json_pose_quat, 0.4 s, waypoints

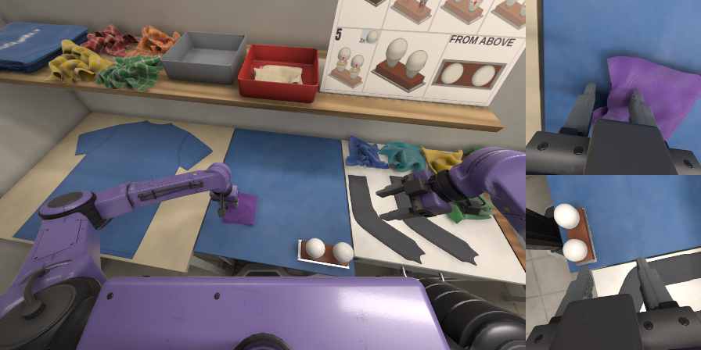R 310 -336 245, 8 41 -91, 98 -20 0, 60. L 410 136 20, 0 -3 -100, -8 -100 3, 46. Base. Head 0 57. Camera 120 0 695, 54 0 -84, 0 -100 0
{"right": {"position": [0.310, -0.336, 0.245], "rotation": [0.135, -0.756, -0.619, -0.164], "gripper": 0.060}, "left": {"position": [0.410, 0.136, 0.020], "rotation": [0.017, 0.999, -0.039, -0.001], "gripper": 0.046}, "base": [0.000, 0.000, 0.000], "head": [0.000, 1.001]}

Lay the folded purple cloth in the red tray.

{"left": {"position": [0.411, 0.135, 0.027], "gripper": 0.052}, "head": [0.002, 1.002]}
